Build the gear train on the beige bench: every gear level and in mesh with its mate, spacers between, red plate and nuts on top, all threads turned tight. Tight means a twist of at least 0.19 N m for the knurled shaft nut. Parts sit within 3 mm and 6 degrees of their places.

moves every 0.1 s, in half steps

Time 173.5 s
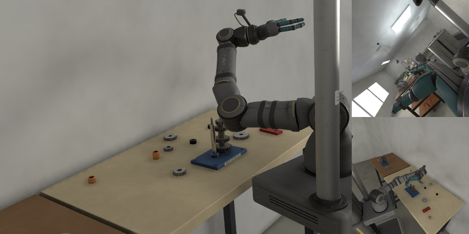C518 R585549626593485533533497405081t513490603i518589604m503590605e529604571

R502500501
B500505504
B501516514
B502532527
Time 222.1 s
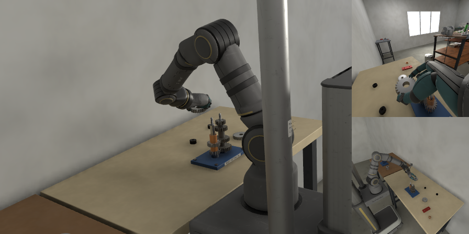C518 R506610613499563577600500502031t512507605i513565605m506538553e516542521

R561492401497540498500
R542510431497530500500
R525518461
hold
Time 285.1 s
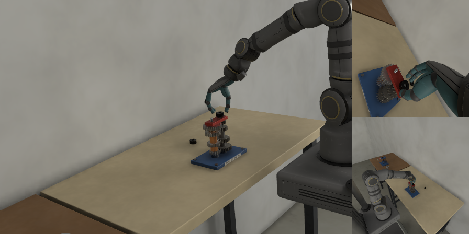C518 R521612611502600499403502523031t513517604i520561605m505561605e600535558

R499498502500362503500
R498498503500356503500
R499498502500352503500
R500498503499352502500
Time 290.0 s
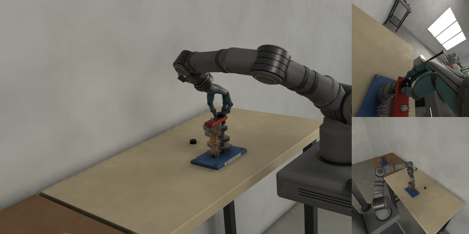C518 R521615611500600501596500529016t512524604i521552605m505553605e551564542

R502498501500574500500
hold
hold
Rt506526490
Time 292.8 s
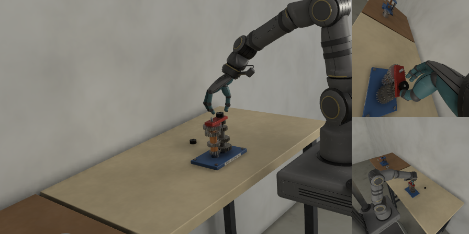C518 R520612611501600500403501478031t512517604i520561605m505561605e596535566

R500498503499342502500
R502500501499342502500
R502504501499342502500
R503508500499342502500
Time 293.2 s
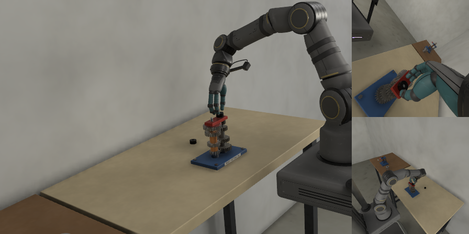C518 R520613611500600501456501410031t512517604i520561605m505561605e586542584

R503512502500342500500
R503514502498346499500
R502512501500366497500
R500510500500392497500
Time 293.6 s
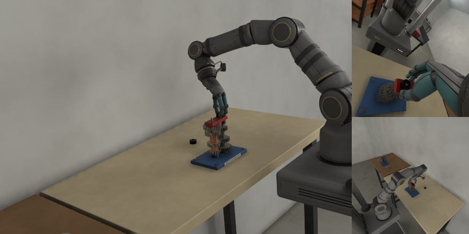C518 R521615611500600500537500407031t512517604i520561605m505561605e574553593

R500504500500432500500
R500502500500464500500
R502500501
hold
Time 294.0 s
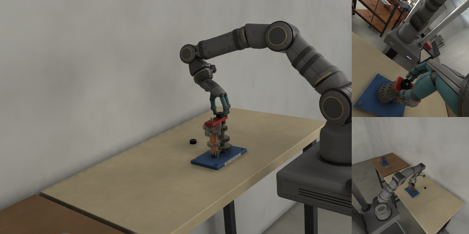C518 R520615611500600500557500418031t512517604i520561605m505561605e570556594

hold
Rt501502500i500499500m500498500
R502498501500502500500t501505500i500496500m500496500
R502498501500504500500
Rt500504500i500496500m500496500
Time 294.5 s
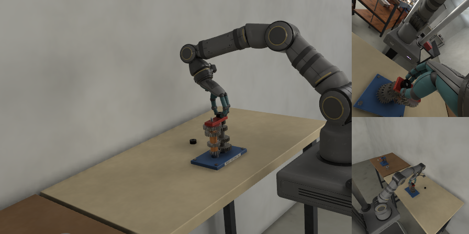C518 R521615611500600500556500417024t513521604i520557605m505558605e570556594

R500500503500504500500t500499500i500496500m500496500
R500500500500506500500i500496500m500496500
R500500500500522500500i500496500m500496500
R500500500500544500500i500501500m500496500
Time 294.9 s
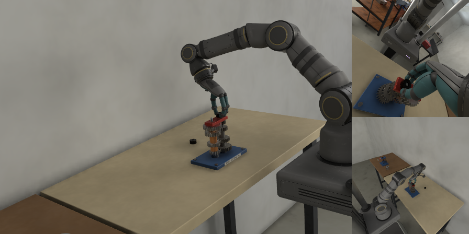C518 R521615611500600500551500414021t513520604i520554605m505554605e571556594

R500500503502582501500m500498500
R500500503502614501500t501510498i499496499m500496498
R500498503499638502500t502519495i499490497m500492496
R500498503499648502500t503527491i498486496m499488494
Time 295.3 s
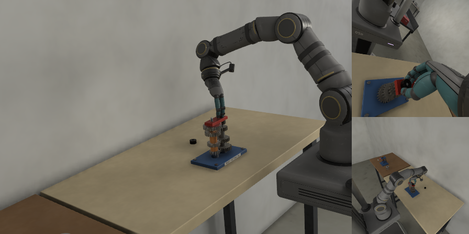C518 R520616611500600501492501400018t512523604i520553605m506553605e578550592

R499498502499652502500t503525491
R500498500500654500500t503525491i498487496m499487495
R500498500500652500500
R499498502500652500500t504525490
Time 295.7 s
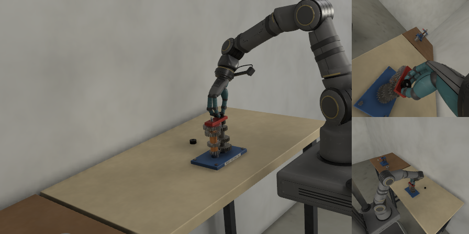C518 R520615611501600501419501441017t511523604i520552605m505552605e589540580

R500498503499652502500t504526490
R502498501499650502500
R502498501500636500500
R502498501500620500500
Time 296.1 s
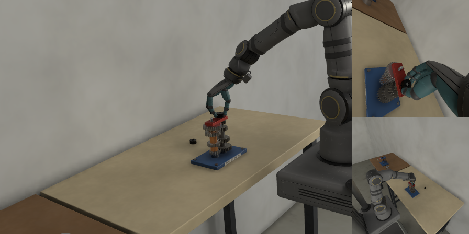C518 R520615611501600499402501519016t511523604i520552605m505553605e597535563

R500498500502606501500e513498441
R500498500502596501500
R500498500502592501500
R500498500500588500500e474506457
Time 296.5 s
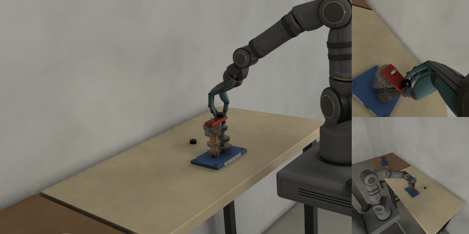C518 R520615611500600499426501568016t511524604i521553605m505553606e599535555

R500498500500596500500
R500498500501610498500t506524491i497486495e442514461
R499494502501626498500e416524449
R500494503503638500500
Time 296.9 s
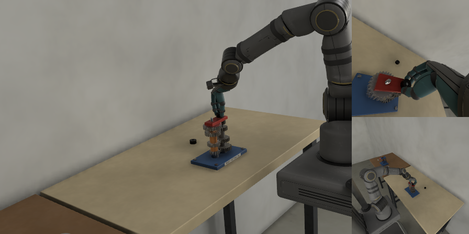C518 R521615612499600499479501598017t513524604i520553606m505552606e591537547

R499498502501646498500
R500500500501648498500
R500500500498650499500e358588489
R500498500498650499500
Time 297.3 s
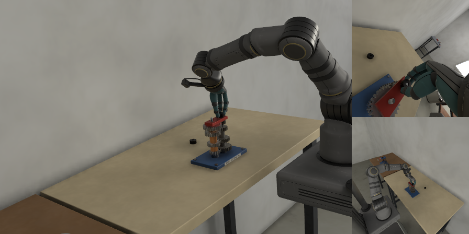C518 R521615611499600500559500581016t513523604i520553605m505552605e568548538

R500498500497652500500
R498498499498652499500e402580578
R498498499498642499500
R499498502498622499500
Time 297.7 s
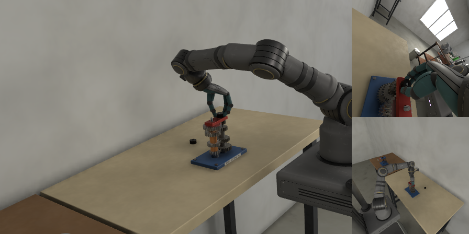C518 R521616611500600500599500511016t514523604i520553605m505552605e551562548

R499498502500592500500t503525490
R499496502500554500500
hold
R499496502499508502500
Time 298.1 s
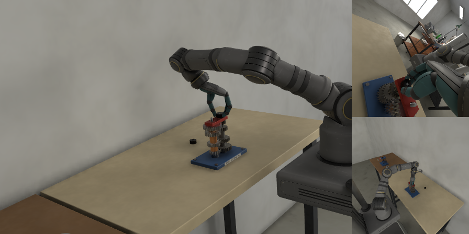C518 R521616611500600500598500479016t513523604i520553605m505552605e547567556

hold
hold
Rt502522492i498488495m500490495
R500496500500492500500t501509497i499495498m500496498
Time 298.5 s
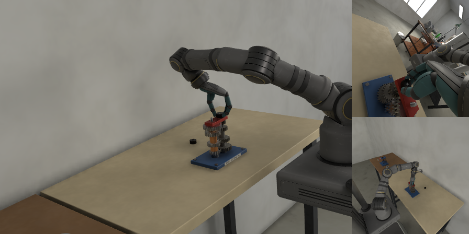C518 R521616611500600500598500478017t513523604i520553605m505552605e547567556

R500494500500476500500t500499500i500501500m500501500
R500492500500454500500i500501500
R499488502502418501500t500499500i500501500m500502500e531462446
R500484503502384501500t500498500i500502500m500502500
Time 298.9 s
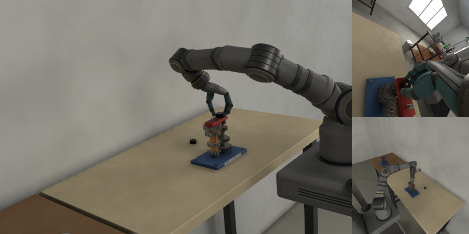C518 R520615611500600500600500507022t513521604i520556606m505555606e548565552

R500482503500360500500t500496500i500504500m500505500
R502482501500350500500t500495500i500506499m500507499e600418426
R502486501501348498500t500497500i500505500e619410447
R502492501501348498500t500499500i500502500m501503500e636406479
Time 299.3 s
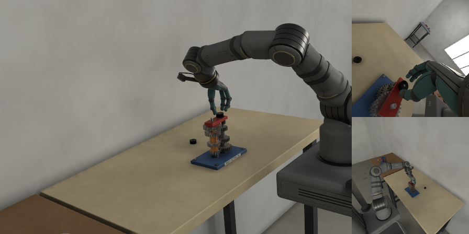C518 R521612612499600500563501577032t513517604i520561605m505561605e562552540

R500496503501348498500m501500500
R499500502500348500500t500501500
R498504499498352499500e636440551
R497508498498356499500e611462548
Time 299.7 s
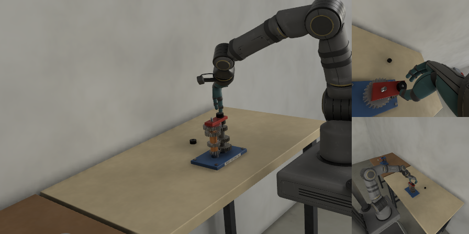C518 R521612612500600499484501599031t513518604i520561605m506561605e586538544

R497508498500370500500e581478538
R497502500502384501500
R499500504502396501500
R501498506502400501500
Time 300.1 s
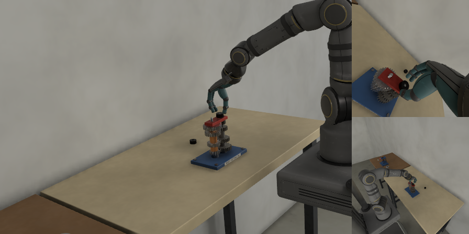C518 R520612611500600499427501568030t513518604i520561605m506561605e598535551

R501498506502400501500
R499498504502398501500
R498498503502386501500
R498498503502370501500
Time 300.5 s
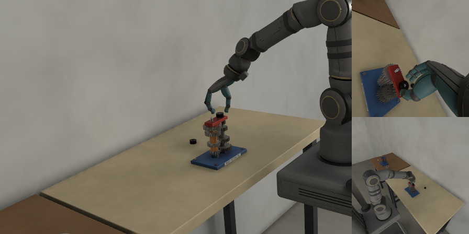C518 R520612611502600499401502516030t513518604i520561605m506561605e599535559

R499498502500356503500
R500498503500350503500
R500498503499348502500
R502500501499348502500
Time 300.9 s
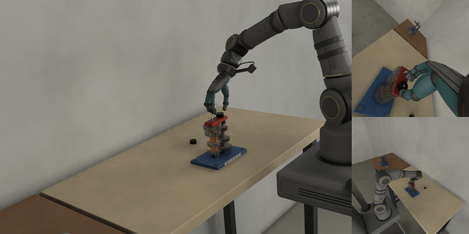C518 R520612611501600501422501438030t513518604i520561605m506561605e592538575

R502504501497348500500
R502508501500348500500
R502512501500348500500
R502514501500350500500
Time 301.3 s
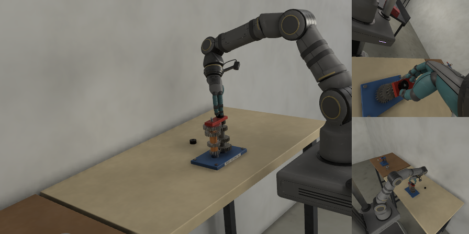C518 R520614611500600501496501400030t513518604i520561605m506561605e580547590

R502512501498366499500
R502510501498388499500
R502506501500424500500
R502502501
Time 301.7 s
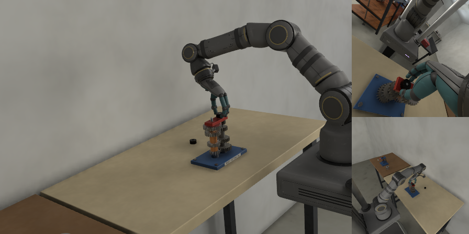C518 R520615611500600500553500415030t513518604i520561605m506561605e571555594

hold
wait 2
Ri500499500m500499500
R500500500500502497500t500504500i500495500m500495500
Ri500495500
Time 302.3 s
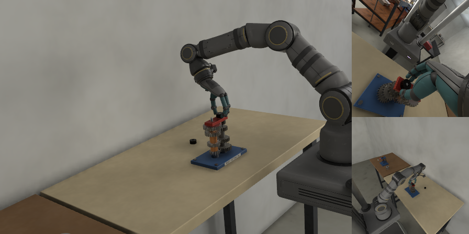C518 R520615611500600500556501417028t513518604i520559605m506560605e570556593

R500500500500504497500t500504500i500495500m500495500
Rt500504500i500495500m500495500
R502498501500506500500t500499500i500495500m500495500
R502498501500522500500i500499500m500495500
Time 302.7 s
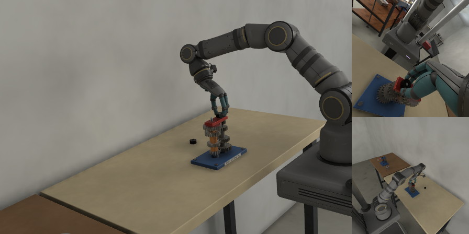C518 R520615611501600500555500416021t513521605i520554606m506554605e570556594

R500500503500544500500t500507499i499496499m500498499
R500500503500582500500t502520495i499491497m499493497
R499500502500614500500t503530489i498486495m499488494
R500498500500638500500t504530487i498485494m499486493
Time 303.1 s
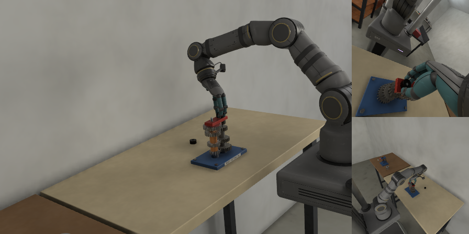C518 R520615611501600500521500402017t512523604i521553605m505553605e575553593

R500498500500648500500t505530487i497484494m499485493
R500498500499652502500
R500498500500652500500
R500498500500652500500
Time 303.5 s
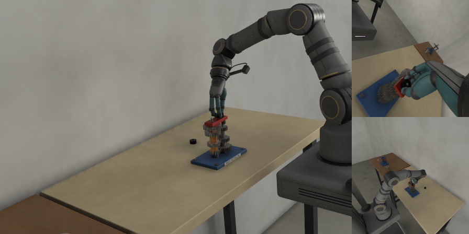C518 R520615611501600500441500419016t512524604i521552605m504552605e587542584

R499498502500650500500
R500500500500650500500
R500500500500648500500
R500500500502634501500
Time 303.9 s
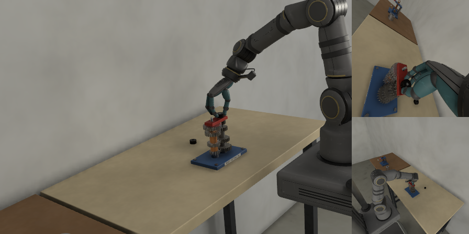C518 R520616611501600499400501491016t512524604i521552605m504552605e596536567

R500500500502618501500
R500498500502604501500e514498439
R499498502502596501500
R499498502500590500500i496483493
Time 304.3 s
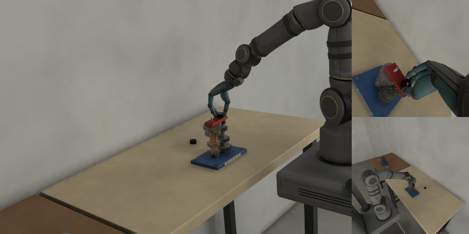C518 R521616611500600499415500553016t512524604i521553605m504553605e599535556

R499500502500588500500e472506453
R499498502500596500500
R499496502500612500500e433520439
R499496502502628501500
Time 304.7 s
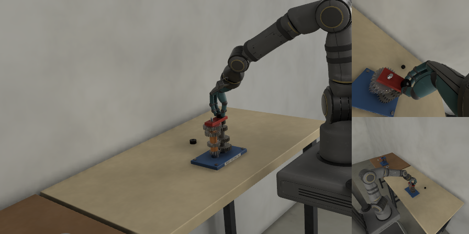C518 R521615611500600499453501588016t512524604i519553606m503553605e594536548

R500498503503640500500
R500500503501644498500
R502502501500636500500
R502502501499622502500
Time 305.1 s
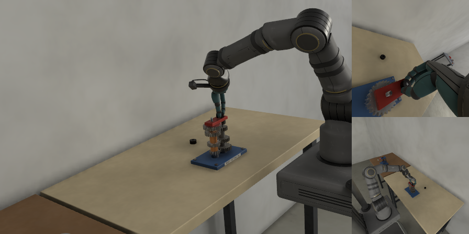C518 R520615611500600501529499596016t513524604i519553605m503552605e573546537

R500500500499606502500
R500500500499594502500
R500500500497584500500
R500500500499578502500e444540536
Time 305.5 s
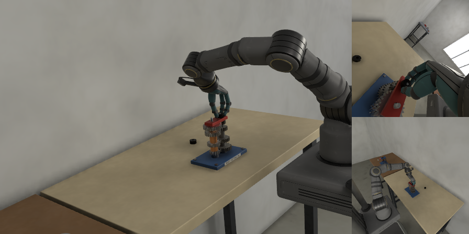C518 R521616611500600501576500565016t513524604i519553605m503552605e559556538

R500500500499574502500
R500500500500572500500
R500500500500570500500
R500500500499568502500
